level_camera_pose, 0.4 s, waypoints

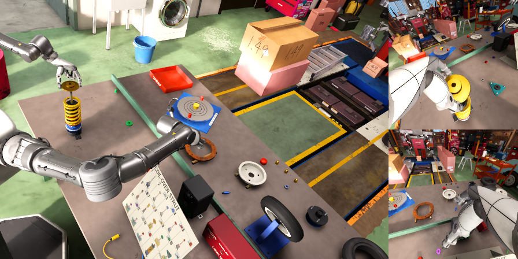R 163 933 915, -7 87 49, 100 4 6, 104, tips 9 -10 133, 25 112 135, 7 113 135, -11 113 131. L -431 1029 1274, 17 92 -35, -90 -1 -44, 53, tips 11 -4 134, 17 -97 136, 7 -48 68, -11 -47 60. Base. Camera 2171, 15 68 72, 98 -21 0
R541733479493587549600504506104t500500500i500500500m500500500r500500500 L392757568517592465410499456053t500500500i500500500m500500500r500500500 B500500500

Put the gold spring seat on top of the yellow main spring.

L392763568517592465410499456038t502466497i502531497
